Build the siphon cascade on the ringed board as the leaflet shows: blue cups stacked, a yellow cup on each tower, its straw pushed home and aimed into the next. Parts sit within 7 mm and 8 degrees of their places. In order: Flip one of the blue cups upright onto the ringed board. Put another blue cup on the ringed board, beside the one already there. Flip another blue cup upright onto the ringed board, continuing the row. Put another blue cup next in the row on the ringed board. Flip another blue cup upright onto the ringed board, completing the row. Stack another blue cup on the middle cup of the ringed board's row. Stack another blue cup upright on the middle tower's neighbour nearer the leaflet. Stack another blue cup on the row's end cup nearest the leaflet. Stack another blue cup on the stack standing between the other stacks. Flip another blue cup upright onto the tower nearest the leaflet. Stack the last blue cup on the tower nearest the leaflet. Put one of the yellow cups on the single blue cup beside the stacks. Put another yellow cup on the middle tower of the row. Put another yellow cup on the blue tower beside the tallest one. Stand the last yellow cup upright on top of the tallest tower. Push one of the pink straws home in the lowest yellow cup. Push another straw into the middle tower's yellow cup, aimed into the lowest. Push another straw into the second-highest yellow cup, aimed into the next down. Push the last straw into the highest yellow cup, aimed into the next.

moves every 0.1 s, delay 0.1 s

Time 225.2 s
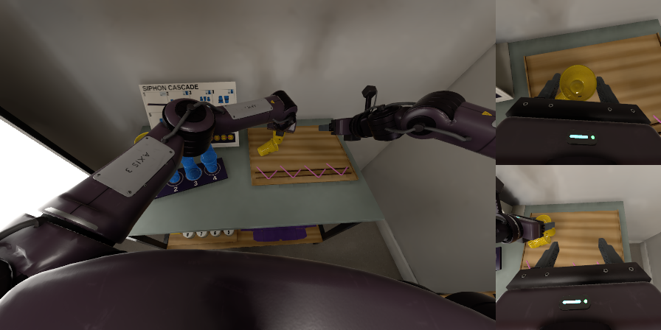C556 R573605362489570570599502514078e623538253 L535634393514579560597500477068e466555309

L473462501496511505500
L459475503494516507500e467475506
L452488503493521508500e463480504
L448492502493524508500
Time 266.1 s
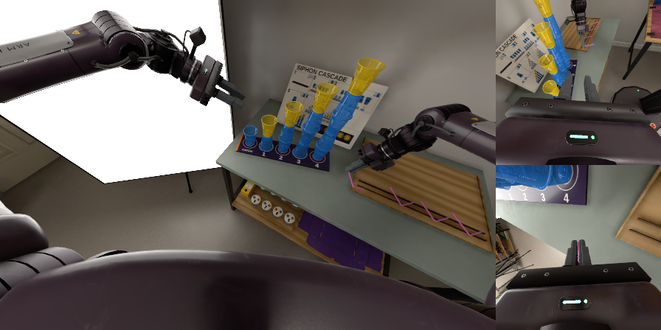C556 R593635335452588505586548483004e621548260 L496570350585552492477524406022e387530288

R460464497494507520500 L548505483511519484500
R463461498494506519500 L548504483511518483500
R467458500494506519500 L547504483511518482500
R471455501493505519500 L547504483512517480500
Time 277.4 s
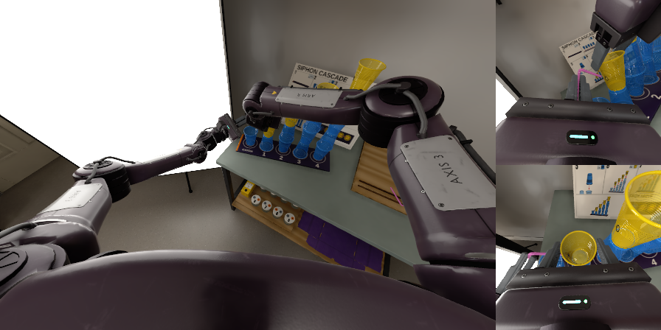C556 R522621390530565570592500460069e558544303 L500620396580491559555549433003e410588295

L506503497
L505503497
L504503498
L504502498
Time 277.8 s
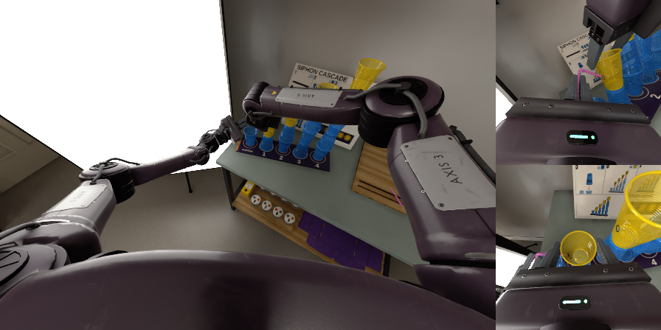C556 R522621390530565570592500460069e558544303 L502622395580491559556549433003e412589295

L504502498
L503502498
L503502498
L503501498
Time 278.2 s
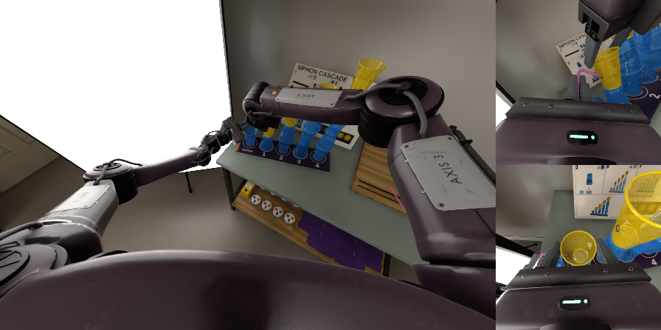C556 R522621390530565570592500460069e558544303 L503623395580491559556549433003e413590295

L503501498
hold
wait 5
L500499498
hold
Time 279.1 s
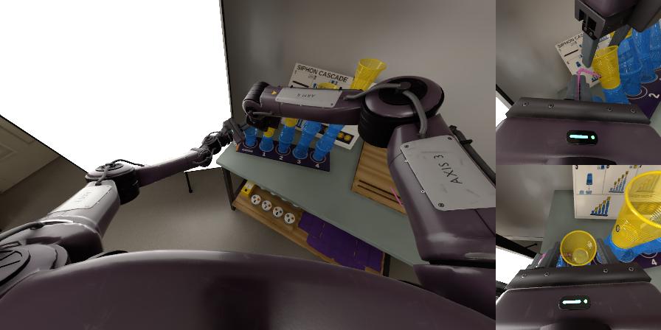C556 R522621390530565570592500460069e558544303 L504624395580491559555549433003e414591295

hold
hold
L503500499
L505502498
L506505497
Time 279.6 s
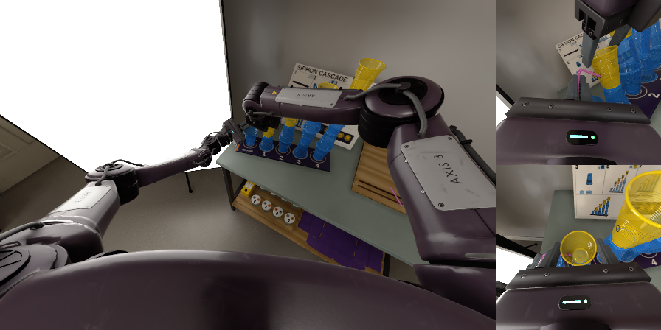C556 R522621390530565570592499460069e558544303 L504624395580491559556549433003e415591295

L507506497
L508506497
L508507497
L508507497
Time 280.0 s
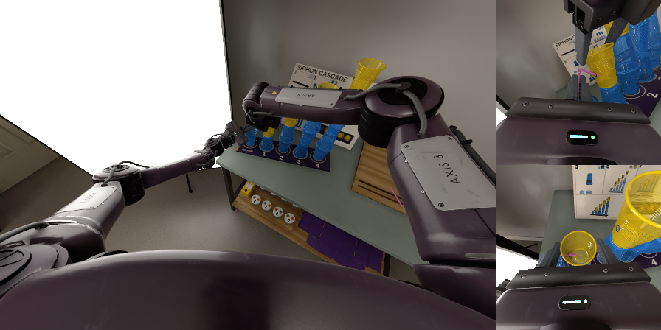C556 R522621390530565570592500460069e558544303 L507627394580491559556549433003e417593295

L508506497
L507505497
L505504497
L504503497
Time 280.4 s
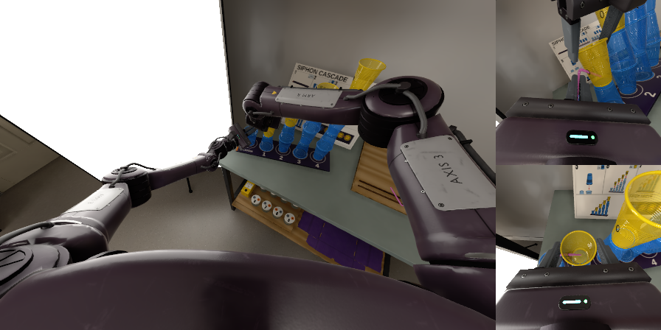C556 R522621390530565570592500460069e558544303 L510630393580491559556549433003e421595295

L503502498
L503501498
hold
L501500498
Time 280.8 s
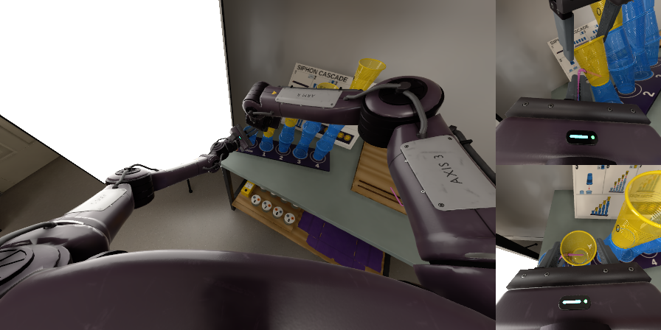C556 R522621390530565570592500460069e558544303 L511632393580491559556549433003e422595295

hold
L501500499
L501500499500500500500
hold
hold
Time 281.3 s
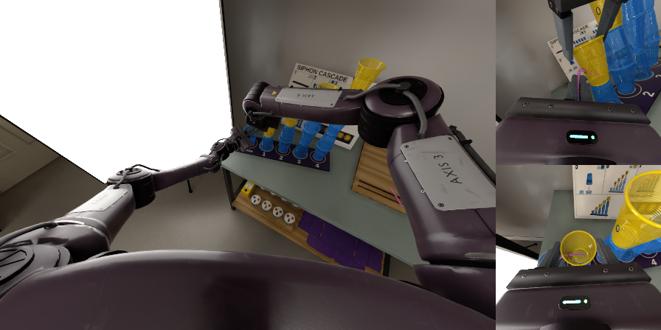C556 R522621390530565570592499460069e558544303 L511632393580490559556549433003e423596295

L500499499500500500513
hold
hold
hold
R501499499500500500509 L501498498
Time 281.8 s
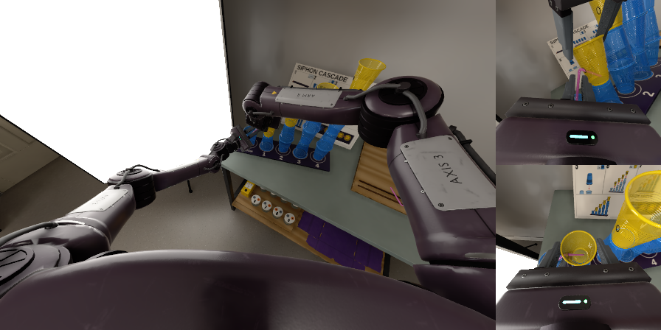C556 R522621390530565570592500460069e558544303 L511632393580490559556549433016e423596295

hold
hold
hold
hold
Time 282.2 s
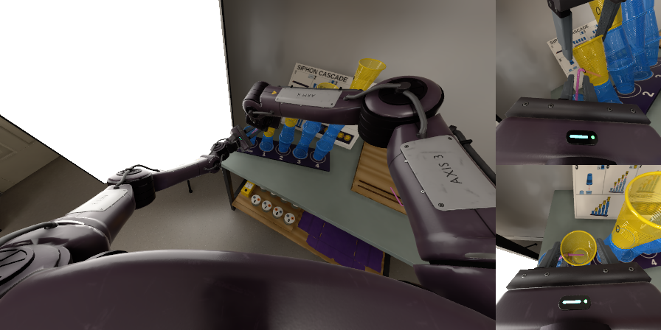C556 R522621390530565570592499460069e558544303 L511632392580490559556549433016e423596295

hold
R501499498
R500496497 L498499497
R499492496 L496499495
R499489494 L493500493
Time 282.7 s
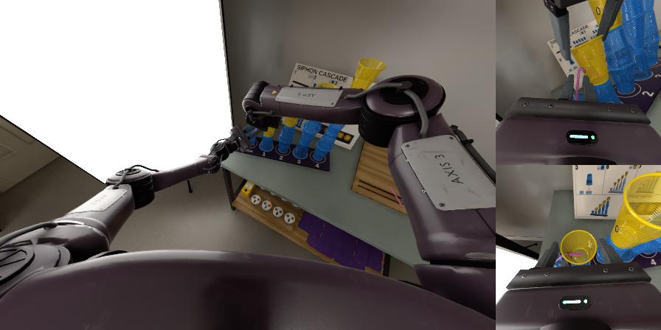C556 R522620390530565570592500460078e558543303 L510632392580490559556549433016e422596294

R499488493 L491500492
R498487493 L491500492
R498488493 L492500492
R500491495 L495499493
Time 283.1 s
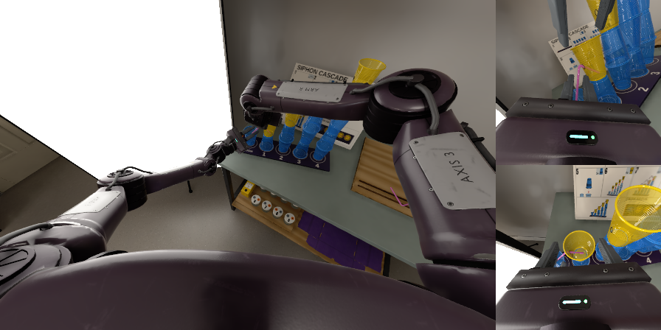C556 R521615388530565570592500461078e559541303 L507633389580490560556549433016e418595293

R501494496 L497499496
R500496498
L500500498
hold
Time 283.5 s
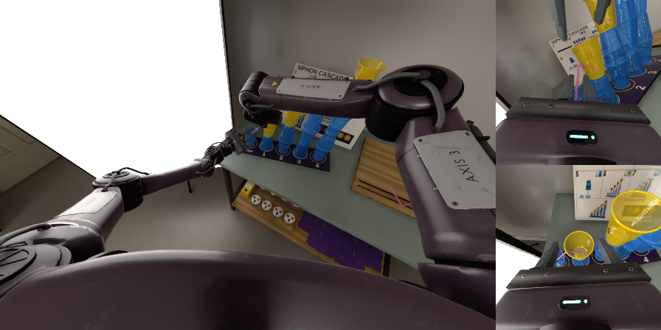C556 R521613387530565570592499460078e559539303 L505633388580490559556549433016e416595292

R501499498 L500499499
hold
R501497497 L500498498
R500496496 L499499497
R498504492 L496499495
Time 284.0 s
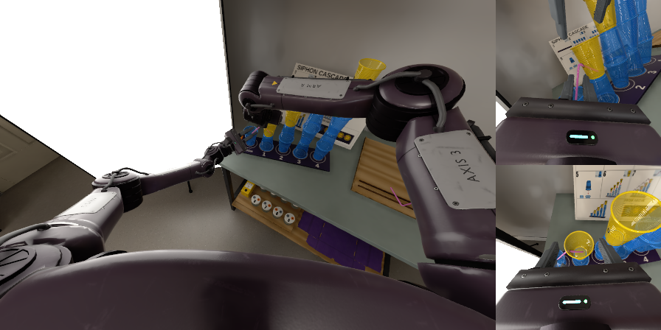C556 R521612386530565570592500460078e559539303 L505633388580490559556549433016e416595292

R496516487 L493499494
R493530482500501500500 L491498494497499501500
R495540478500502502500e492519503 L489496495495498501500
R508541474501505506500 L486493496493497501500
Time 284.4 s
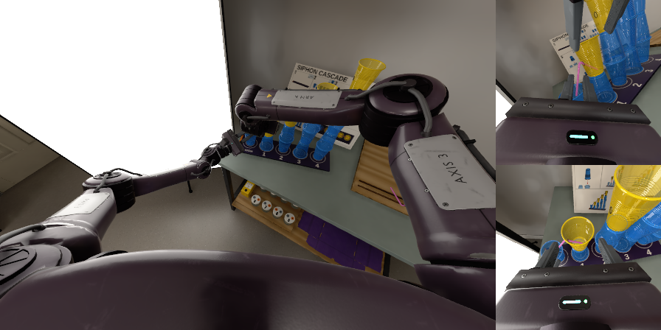C556 R518622380531565569591500460078e558543303 L502633386579493561556547432016e412594291

R523535472501508511500 L485492496492497502500
R538525472501512515500 L485491495491496502500
R546515474501514517500 L485491495490496502500
R549509476500515517500 L483492496490496502500
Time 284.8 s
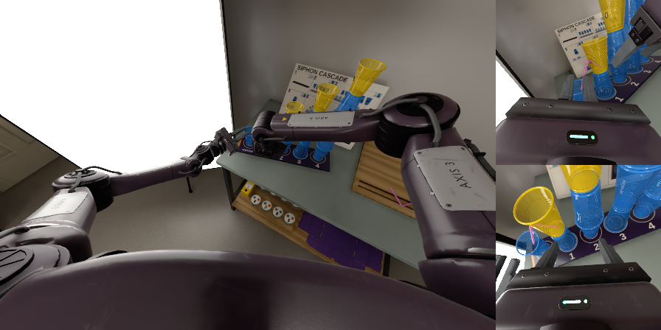C556 R530636369529569566583516447078e569550302 L495630384576503565559539430016e402588289

R550506478500516517500 L481491496490495502500
R550503479500516516500e551499474 L481490495490495502500
R551502480499516516500e550497470 L481490495490495502500
R551500480499517516500e546498465 L480490496490494501500
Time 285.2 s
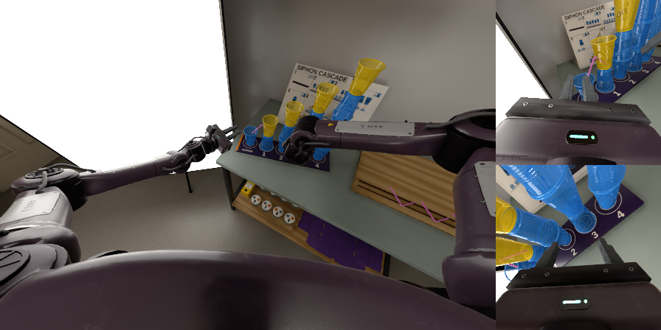C556 R552638360525576560561535429078e593550293 L486626383570516569563530429016e392581285

R552499481500517516500e544499460 L480490495490494501500
R552499481499518515500e538500458 L479490495490494502500e486483493
R551499481499519515500e531501458 L479488495490494502500
R551500481499519515500e528500458 L479489495490494501500
